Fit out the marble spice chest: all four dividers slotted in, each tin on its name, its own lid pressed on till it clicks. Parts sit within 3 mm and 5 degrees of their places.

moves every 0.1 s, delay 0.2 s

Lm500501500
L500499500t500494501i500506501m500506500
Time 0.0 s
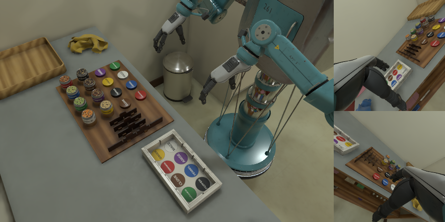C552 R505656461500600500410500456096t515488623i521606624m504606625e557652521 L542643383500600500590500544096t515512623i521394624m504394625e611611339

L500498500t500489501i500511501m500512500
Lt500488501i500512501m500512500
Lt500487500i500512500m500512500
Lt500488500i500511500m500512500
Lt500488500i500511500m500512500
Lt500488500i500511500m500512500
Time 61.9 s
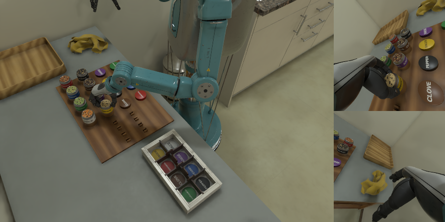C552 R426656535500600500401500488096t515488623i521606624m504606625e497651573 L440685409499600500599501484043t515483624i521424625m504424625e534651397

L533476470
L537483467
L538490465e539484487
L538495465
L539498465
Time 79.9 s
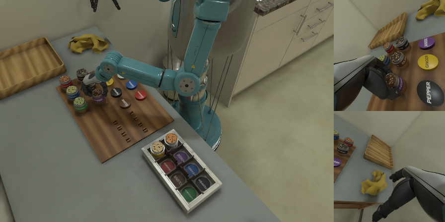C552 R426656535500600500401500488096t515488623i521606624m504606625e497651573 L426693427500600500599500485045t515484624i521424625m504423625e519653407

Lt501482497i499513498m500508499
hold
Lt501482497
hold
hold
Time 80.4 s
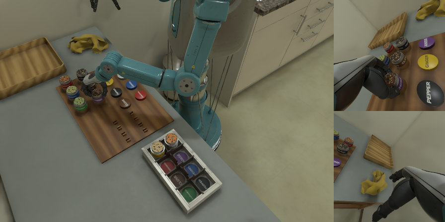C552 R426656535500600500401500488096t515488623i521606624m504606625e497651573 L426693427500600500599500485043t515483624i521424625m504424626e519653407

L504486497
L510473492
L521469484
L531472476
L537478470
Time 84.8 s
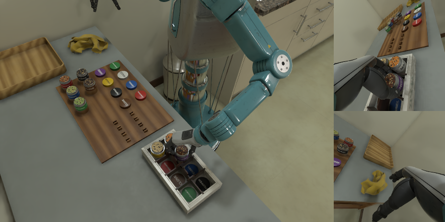C552 R426656536500600500401500488096t515488623i521606624m504606625e497651573 L514692357500600499599500485050t515487625i521421626m504422625e586631401

Lt500503500m500495500
Lt500502500
Lm499495501
Li500498500
hold
Lm499495501
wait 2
L499486499t500502499i500495499m499491500
L497472500t500502500i500494499
L490468506t500501500i500498500m500498500
L481470511m501503500
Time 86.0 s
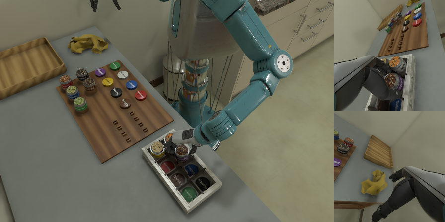C552 R426656535500600500401500488096t515488623i521606624m504606625e497651573 L514688357500600499599500485058t515489624i521418625m503415626e588629400

L470475517m501504500
L461482521i500501500
L456488524
L455491525
L455493525
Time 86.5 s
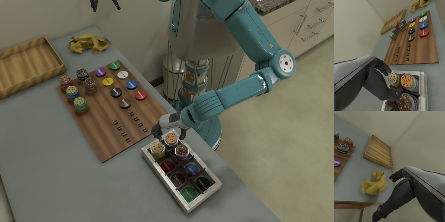C552 R426656535500600500401500488096t515488623i521606624m504606625e497651573 L499675365500600499599500485058t515490624i521417625m504417626e583629394

L454495525
L454497525e464515486
L454499525
L455499525
L455499525
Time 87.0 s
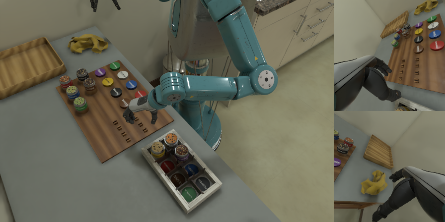C552 R426656535500600500401500488096t515488623i521606624m504606625e497651573 L475672379500600499599500485058t515490624i521417625m504417626e565636385

L455500526
L454501526501500500500
L454501525e451513508
L455502525e452512513
L455503526e454510516
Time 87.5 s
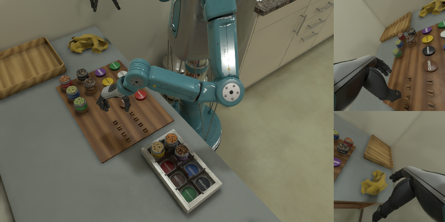C552 R426656535500600500401500488096t515488623i521606624m504606625e497651573 L450672393501600499599499485058t515490624i521417625m504417626e539643384

L455505525e455508518
L455507525e457505521
L456510525
L458515524
L462520522
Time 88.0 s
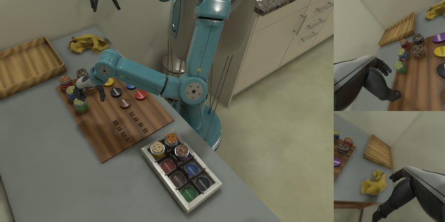C552 R426656535500600500401500488096t515488623i521606624m504606625e497651573 L425675407501600499599499485058t515490624i521417625m504417626e514646394

L473523515
L485524508
L495516503
hold
hold
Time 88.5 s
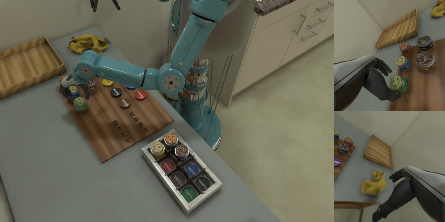C552 R426656535500600500401500488096t515488623i521606624m504606625e497651573 L410686415501600499599499485057t515490624i521417625m504417626e504646402

L500500500
L500501500
L499505500500501500500
L498509500501501500500
L498512500
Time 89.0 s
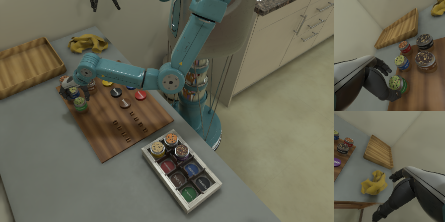C552 R426656535500600500401500488096t515488623i521606624m504606625e497651573 L410687415500600499599500484057t515490624i521417625m504417626e504646402

L500514500
L501512500
L500507500
L500503500
L500501500
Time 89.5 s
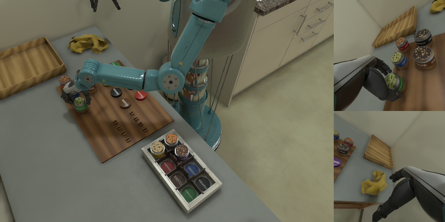C552 R426656535500600500401500488096t515488623i521606624m504606625e497651573 L410693415500600500599500484057t515490624i521417625m504417626e504647404

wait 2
Lt500495500i500505500m500505500
hold
Li500505500m500505500
Lt500496500i500505500m500506500
Lt500496500i500505500m500506500
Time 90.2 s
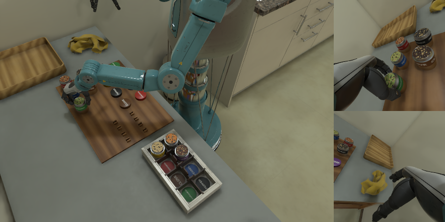C552 R426656535500600500401500488096t515488623i521606624m504606625e497651573 L410693415500600500599500484049t515485624i521422625m504421626e504647404

Lt500500499i500501500m500501500
Lt501492499i500503499m500501499
Lt501485498i500507499m500503499
Lt501481497i500511498m500506498
hold
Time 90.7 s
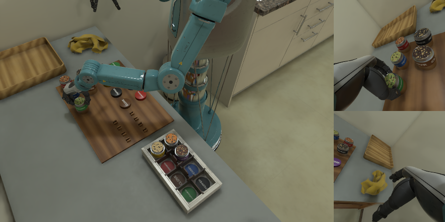C552 R426656535500600500401500488096t515488623i521606624m504606625e497651573 L410693415500600500599500484045t515484624i521424625m504424626e504647404

Lt501481497i499513498m500508498
hold
hold
hold
L504487497
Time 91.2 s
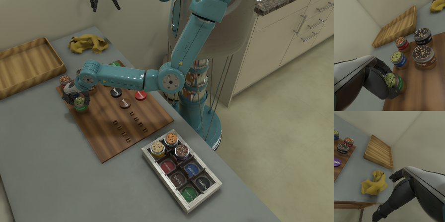C552 R426656535500600500401500488096t515488623i521606624m504606625e497651573 L410693415500600500599500484043t515483624i521425625m504424625e504647404

L509474493
L519469484
L529472476
L535478471
L538484468
